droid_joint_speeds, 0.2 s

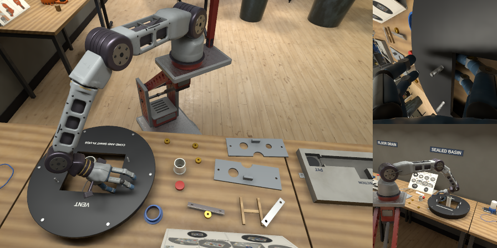R joints 67 78 60 37 75 41, 554 -503 67, 38 59 -72, -46 -55 -69, 77, tips 18 -44 146, 18 49 146, -18 43 146, -18 -43 146. Torso joints 564. Base. Camera 968 -509 836, -55 36 -75, 52 85 3

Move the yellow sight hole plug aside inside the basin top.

[0.00, 0.03, -0.04, 0.01, 0.02, 0.00, 0.32, 0.000, 0.000, 0.000, 0.000, -0.017, 0.004, 0.000, 0.000, 0.000, 0.000, 0.000, 0.000, 0.000, 0.000, 0.000, 0.00]
